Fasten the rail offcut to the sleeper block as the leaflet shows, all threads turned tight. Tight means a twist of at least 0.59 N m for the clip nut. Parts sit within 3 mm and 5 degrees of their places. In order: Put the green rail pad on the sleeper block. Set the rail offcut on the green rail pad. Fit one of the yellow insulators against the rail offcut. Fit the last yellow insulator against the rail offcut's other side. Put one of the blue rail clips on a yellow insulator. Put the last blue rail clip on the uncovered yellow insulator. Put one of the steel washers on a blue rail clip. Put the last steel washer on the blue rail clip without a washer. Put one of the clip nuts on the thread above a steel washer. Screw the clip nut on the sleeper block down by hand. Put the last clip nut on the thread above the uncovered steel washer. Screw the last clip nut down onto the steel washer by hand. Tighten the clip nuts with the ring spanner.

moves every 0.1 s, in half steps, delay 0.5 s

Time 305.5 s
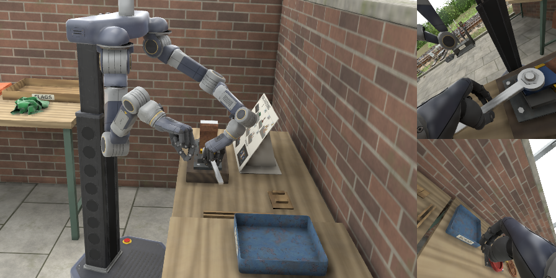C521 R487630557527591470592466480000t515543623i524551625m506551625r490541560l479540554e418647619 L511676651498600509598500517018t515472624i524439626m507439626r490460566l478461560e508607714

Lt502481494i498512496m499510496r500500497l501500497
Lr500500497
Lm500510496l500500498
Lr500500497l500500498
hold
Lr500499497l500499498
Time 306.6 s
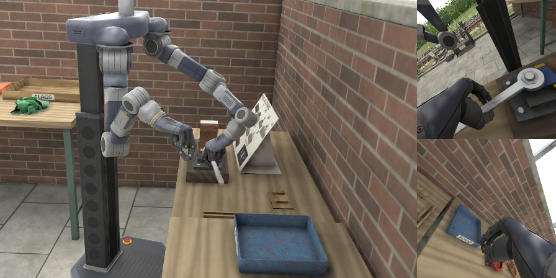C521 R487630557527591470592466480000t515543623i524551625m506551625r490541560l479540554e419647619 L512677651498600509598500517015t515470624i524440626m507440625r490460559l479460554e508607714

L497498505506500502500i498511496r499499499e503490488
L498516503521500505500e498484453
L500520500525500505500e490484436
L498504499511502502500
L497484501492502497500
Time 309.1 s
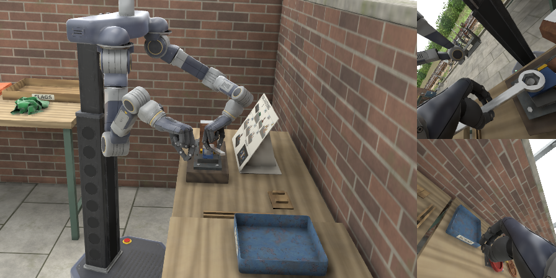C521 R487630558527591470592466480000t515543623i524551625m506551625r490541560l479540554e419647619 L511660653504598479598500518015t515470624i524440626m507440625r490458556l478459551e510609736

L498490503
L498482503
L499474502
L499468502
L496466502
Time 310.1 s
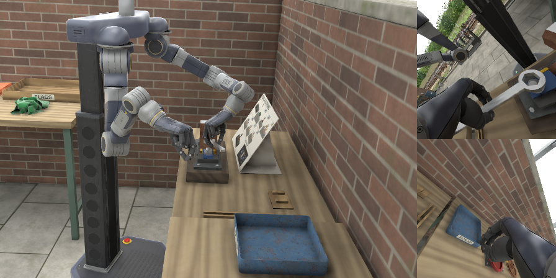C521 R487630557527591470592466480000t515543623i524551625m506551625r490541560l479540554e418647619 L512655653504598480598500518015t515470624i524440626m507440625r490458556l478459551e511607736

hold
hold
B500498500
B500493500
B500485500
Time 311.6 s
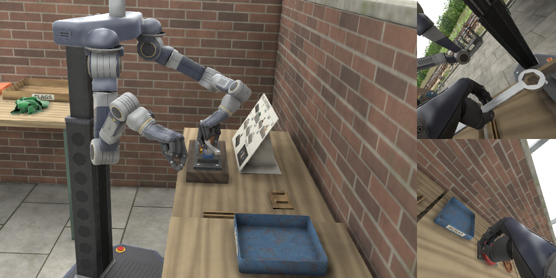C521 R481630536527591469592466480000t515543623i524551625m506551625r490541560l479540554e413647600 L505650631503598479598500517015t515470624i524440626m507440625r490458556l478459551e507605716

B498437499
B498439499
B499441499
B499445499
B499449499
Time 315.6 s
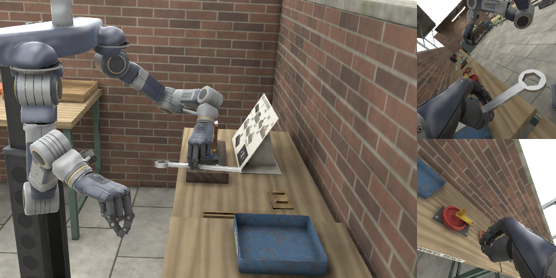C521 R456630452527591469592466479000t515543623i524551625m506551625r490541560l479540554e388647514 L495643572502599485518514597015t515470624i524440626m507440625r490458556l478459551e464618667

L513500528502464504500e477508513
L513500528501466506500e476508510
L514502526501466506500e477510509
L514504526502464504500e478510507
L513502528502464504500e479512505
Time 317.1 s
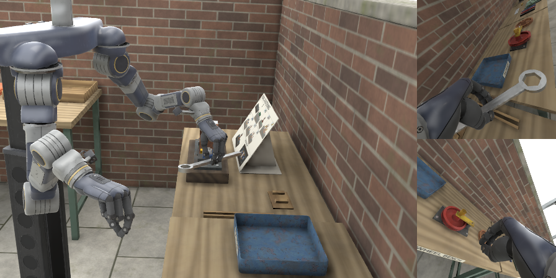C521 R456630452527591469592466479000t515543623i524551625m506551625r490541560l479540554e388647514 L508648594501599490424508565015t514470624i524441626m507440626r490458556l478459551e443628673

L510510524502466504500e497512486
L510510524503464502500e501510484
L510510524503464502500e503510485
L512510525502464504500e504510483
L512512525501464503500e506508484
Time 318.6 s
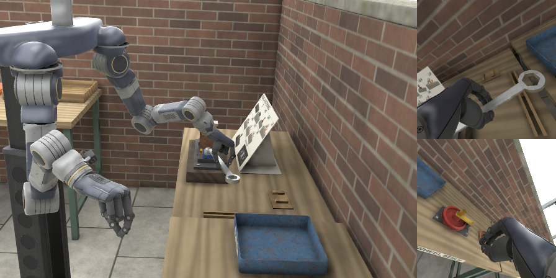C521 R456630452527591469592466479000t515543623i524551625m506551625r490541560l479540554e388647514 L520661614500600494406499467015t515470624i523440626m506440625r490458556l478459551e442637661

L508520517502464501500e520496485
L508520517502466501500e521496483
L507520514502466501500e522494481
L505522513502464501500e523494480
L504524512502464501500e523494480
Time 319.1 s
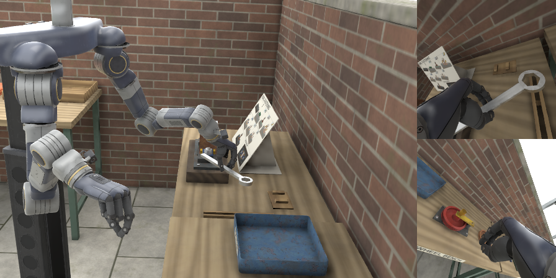C521 R456630452527591469592466479000t515543623i524551625m506551625r490541560l479540554e388647514 L523667618500600496421498439015t515470624i523440626m506440625r490458556l478459551e445637657

L502522511502466501500e522494481
L501510506502480501500
hold
hold
L498508506500484500500
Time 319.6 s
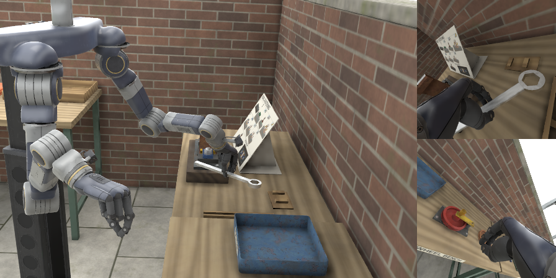C521 R456630452527591469592466479000t515543623i524551625m506551625r490541560l479540554e388647514 L525674623500600497446498416015t515470624i523440626m506440625r490458556l478459551e450636652

L503522509500468500500
L504526508502464501500
L503526507503464499500
L501526506503464499500
L499526504502466501500
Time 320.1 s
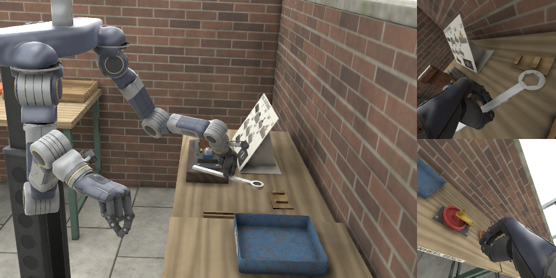C521 R456630452527591469592466479000t515543623i524551625m506551625r490541560l479540554e388647514 L526677624500600498458498409015t515470624i523440626m506440625r490458556l478459551e453635649

L499524504502468501500
L499522502501470498500
L499514502501478498500
L497506501500486500500
L497500501
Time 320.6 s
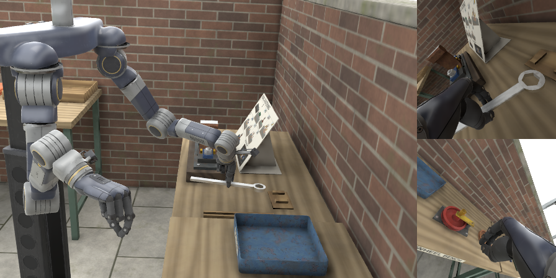C521 R456630452527591469592466479000t515543623i524551625m506551625r490541560l479540554e388647514 L527686626499600500492500400015t515470624i523440626m506440625r490458556l478459551e459633642

L499496502500498500500
hold
hold
hold
hold
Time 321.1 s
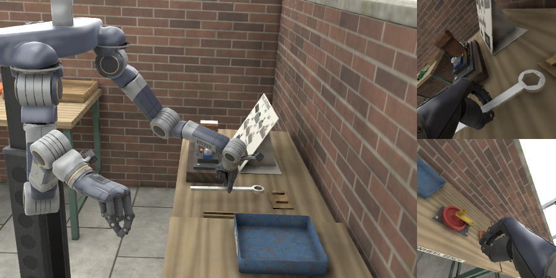C521 R456630452527591469592466479000t515543623i524551625m506551625r490541560l479540554e388647514 L527691626499600501513501401015t515470624i523440626m506440625r490458556l478459551e463631636

hold
L497502501499500497500
L497512501501500496500
L496520502502502494500
L496524502500502493500
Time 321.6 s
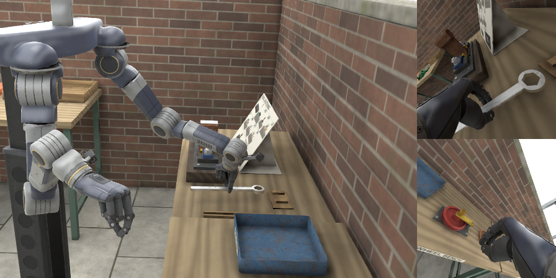C521 R456630452527591469592466479000t515543623i524551625m506551625r490541560l479540554e388647514 L527691626499600501514501401015t515470624i523440626m506440625r490458556l478459551e464630636

L496522502500500493500
L497514501
L498508499
L500502500
L499498502
L497496501
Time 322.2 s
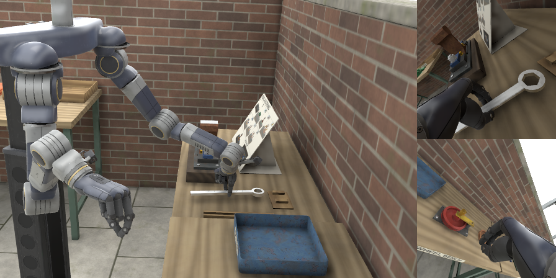C521 R456630452527591469592466479000t515543623i524551625m506551625r490541560l479540554e388647514 L527697626504600501513501401015t515470624i523440626m506440625r490458556l478459551e461632636

hold
hold
L497498501t501485496i499507498m499508497
Lt500495499i500502499m500503499
Lt500501500i500499500m500499500
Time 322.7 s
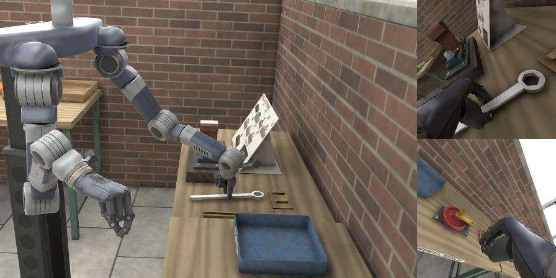C521 R456630452527591469592466479000t515543623i524551625m506551625r490541560l479540554e388647514 L527699627505600501513501401015t515470624i523440626m506440625r490458556l478459551e461632635

Lt500502500i500498500m500498500
Lt500503500i500497500m500496500
Lt500503500i500496500m500496500
Lt500506500i500490500m500491500r500500503l500500503
Lt501504500i500492500m500492500r500501504l500501503
Lr500502507l501502506
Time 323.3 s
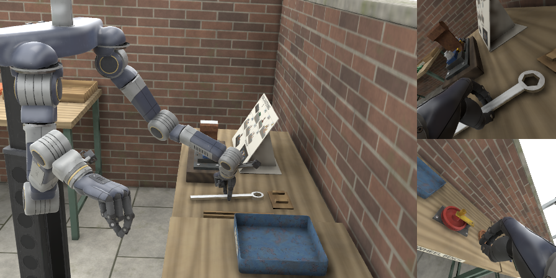C521 R456630452527591469592466479000t515543623i524551625m506551625r490541560l479540554e388647514 L527699626505600501513501401017t514472625i524439626m506440625r490458556l478459551e461632635

Ll501501504
Lr500499503l500500503
Lr500500502l500500502
Lr500500502
hold
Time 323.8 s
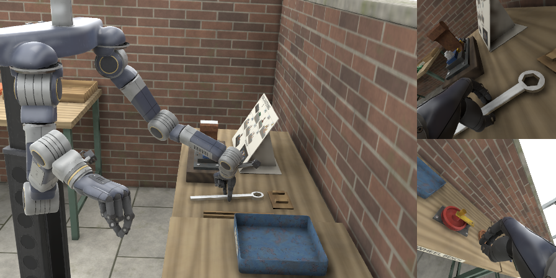C521 R456630452527591469592466479000t515543623i524551625m506551625r490541560l479540554e388647514 L527699626505600501513501401032t515478625i524430626m506431625r490458559l478459553e461632635

Ll501500501
Ri499499500 L499498502t500503500i500496500m500496500r500501501
Rt499495501i501505501m501506501r500500501l500500502 L499490502t500507500i500492500m500492500e506494506
Rt499480502i502517502m501519501r500499503l500500503 L499476502500502500500t500507500
Rt499471501i501522500m500523500r500499505l500500503 L499452502501506498500
Ri499521500m500521500 L497430501501512496500
Ri498514498l500500502 L496410502503524492500
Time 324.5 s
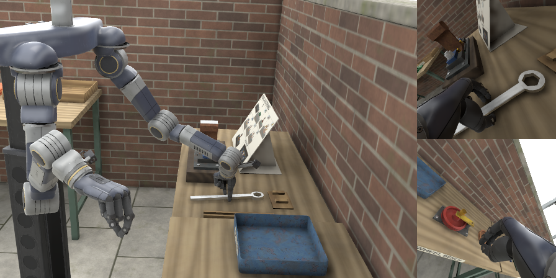C521 R456630452527591469592466479000t515543623i524551625m506551625r490541560l479540554e388647514 L527699626505600501513501401035t515478624i524429626m506428625r490459565l478460559e461632635

Rt501496500r500500501 L494400506505534489500
Ri499503500l500499501 L494394506506540487500e477506545
Rm500501499 L494394506508542488500e484500545
Rt501500500 L493394507509542490500e488496543
L493392510509542490500e494490542
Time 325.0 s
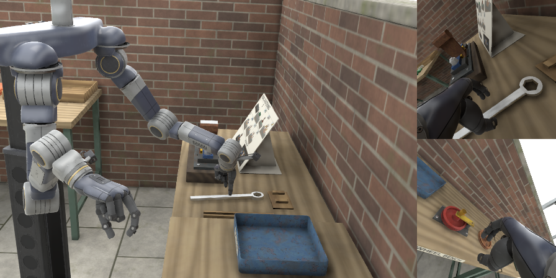C521 R456630452527591469592466479040t514518625i525572626m506574626r490540565l478540558e388647514 L527689626506600501508501400050t515485624i524421626m506421625r490460566l479460559e460633639

L495392511511544491500e498484542
L491394513512544493500e505478542
L492394516513542495500e510472543
L490396518514540497500e513466545
L488398521514542497500e512462547
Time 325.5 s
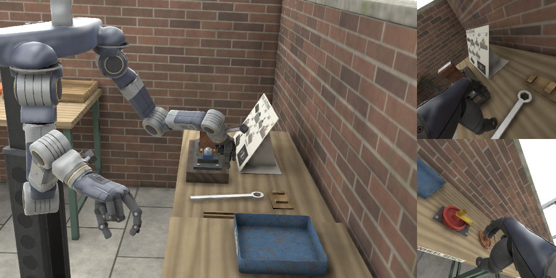C521 R456630452527591469592466479050t515514625i523580626m506580625r490540566l478539559e388647514 L526661628518598503472508404050t515485624i524421626m506421625r490460566l479460559e454634651

L487398527514542497500e508462549
L484400535514540497500e503460550
L482404541515540496500e493458553
L477416552517542497500
L471434565517542500500
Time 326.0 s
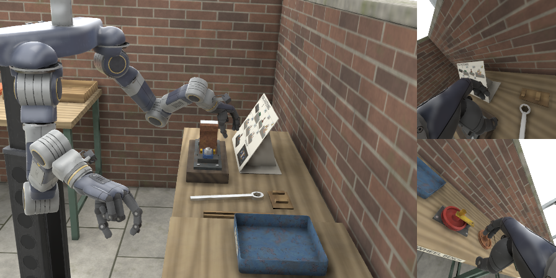C521 R456630452527591469592466479050t515514624i523580626m506580625r490540566l478539559e388647514 L525631632526597505437521425050t515485624i524421626m506421625r490460566l479460559e455627663

L467472574517540500500
L469512575517540500500
L472552566519540501500
L478580550520540499500
L483596532518540498500e397586416
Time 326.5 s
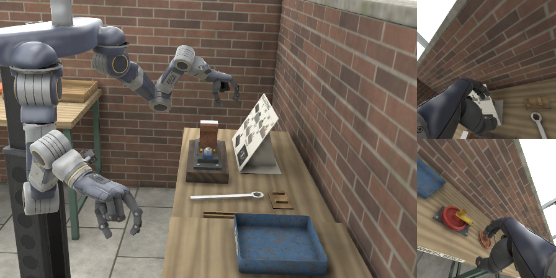C521 R456630452527591469592466479050t515514624i523580626m506580625r490540566l478539559e388647514 L521605642531595508414531459050t515485624i524421626m506421625r490460566l479460559e454617678

L489596519518538498500e433584388
L494578508516530498500e466560397
L495556504511522498500e484536424
L495530504507512500500e496518456
L496512502e503506481
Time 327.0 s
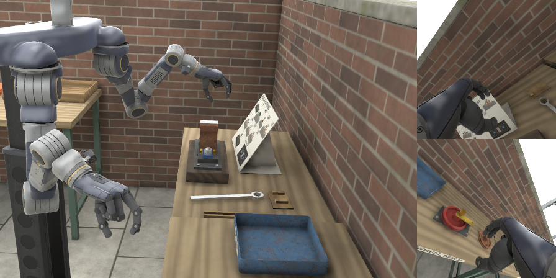C521 R456630452527591469592466479050t515514624i523580626m506580625r490540566l478539559e388647514 L514611660535593512406535500050t515485624i524421626m506421625r490460566l479460559e424629680

L497504501502502501500e503502492
hold
hold
hold
hold
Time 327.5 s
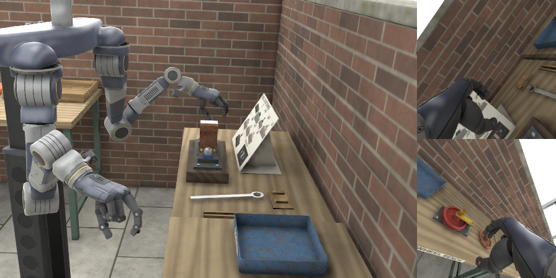C521 R456630452527591469592466479050t515514624i523580626m506580625r490540566l478539559e388647514 L513630663539591513410535527050t515485624i524421626m506421625r490460566l479460559e414643657

hold
R498500499
hold
hold
L499498502
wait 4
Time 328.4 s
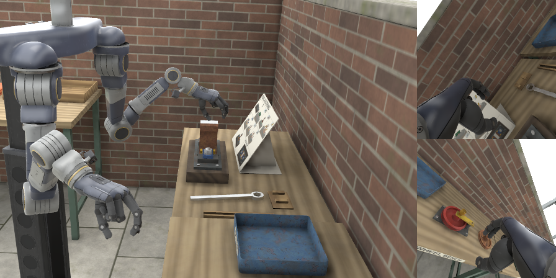C521 R456630452527591469592466479050t515514624i523580626m506580625r490540566l478539559e388647514 L512630663539591513410534528050t515485624i524421626m506421625r490460566l479460559e414644656

hold
hold
hold
hold
hold
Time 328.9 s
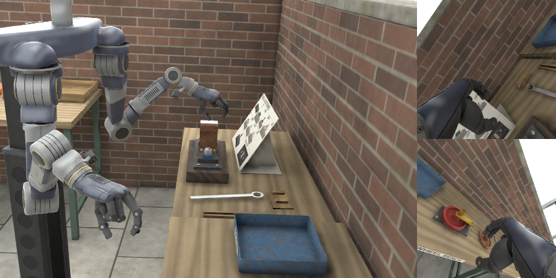C521 R456630452527591469592466479050t515514624i523580626m506580625r490540566l478539559e388647514 L513630663539591513410534528050t515485624i524421626m506421625r490460566l479460559e415644656

hold
hold
hold
hold
hold
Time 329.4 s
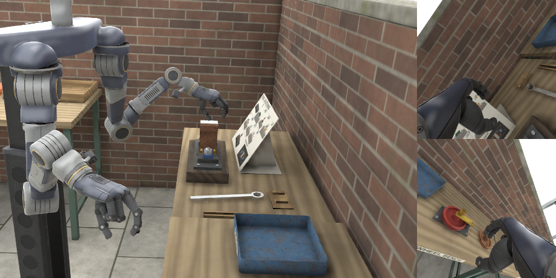C521 R456630452527591469592466479050t515514624i523580626m506580625r490540566l478539559e388647514 L513630663539591513410534528050t515485624i524421626m506421625r490460566l479460559e415644656

done
